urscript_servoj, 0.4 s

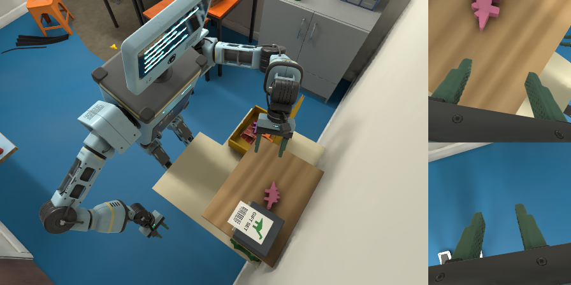R joints 52 80 -92 117 5 -35 -93, 306 -416 682, 43 1 -90, -1 -100 -1, 40. L joints 120 19 -66 81 -85 86 -2, 557 4 1197, 20 -48 -86, -92 -39 1, 69. Torso joints 444. Base. Camera 639 -373 1936, -30 35 -89, 80 59 -3
servoj([0.9027, 1.4046, -1.5987, 2.0337, 0.0791, -0.6193, -1.6188]) # right
rq_move(163) # right
servoj([2.0908, 0.3384, -1.1587, 1.4173, -1.4749, 1.4968, -0.0354]) # left
rq_move(95) # left
set_torso([0.444])
set_base([0.000, 0.000, 0.0000])

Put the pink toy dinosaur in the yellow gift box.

servoj([0.9026, 1.4047, -1.5986, 2.0334, 0.0781, -0.6184, -1.6180]) # right
servoj([2.1051, 0.1324, -1.1797, 1.0724, -1.5098, 1.4417, -0.2054]) # left
rq_move(104) # left
